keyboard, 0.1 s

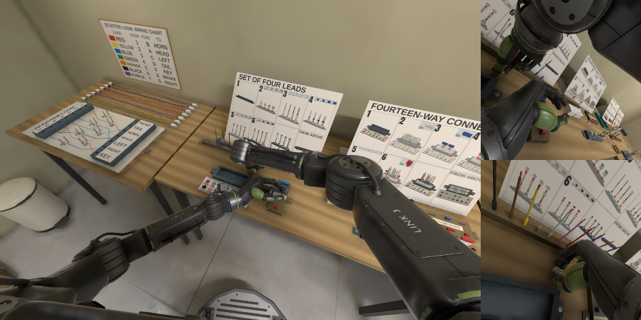R 53 609 484, 0 100 -1, 58 1 82, 17, tips 15 31 124, 24 63 125, 6 63 125, -10 40 66, -21 39 60. L 132 544 331, 96 4 -27, -27 0 -96, 14, tips 15 -32 124, 24 -61 126, 6 -62 125, -10 -40 66, -22 -39 59. Base. Head 6 49. Camera 1426, 0 75 66, 100 0 0

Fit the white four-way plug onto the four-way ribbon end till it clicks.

R> x10 L> x1
